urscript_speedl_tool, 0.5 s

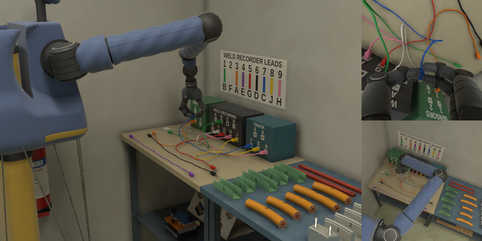R 58 604 2310, 7 97 21, -89 -4 46, 5, tips 0 -15 159, 15 11 160, -15 13 161. Base. Camera 739, 0 26 97, 100 2 0

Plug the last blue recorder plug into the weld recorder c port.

speedl(in_tool([0.048, -0.210, 0.000, 0.17, -0.05, 0.85]), a=5)
rq_move(255)
set_thumb([0.000, 0.000, 0.000])
set_index([0.000, 0.000, 0.000])
set_middle([0.000, 0.000, 0.000])
set_base([0.000, 0.000, 0.000])
